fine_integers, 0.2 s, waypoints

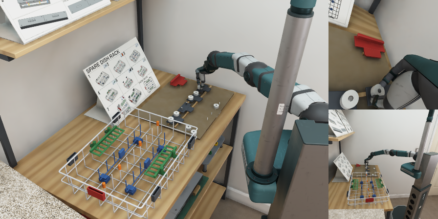R 781 323 50, -4 1 -100, 93 36 -4, 11, tips 17 28 124, 15 64 125, 6 45 62. Base. Camera -762 406 998, 81 6 -58, 7 -100 0
78081,32320,4962,-17600,-25519,220,1100,1686,2829,12402,1525,6389,12525,634,4469,6235,0,0,0

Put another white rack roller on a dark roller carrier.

78112,32325,4685,-17625,-25524,226,0,1777,4125,12104,1697,5109,12184,633,4472,6228,14,0,-2
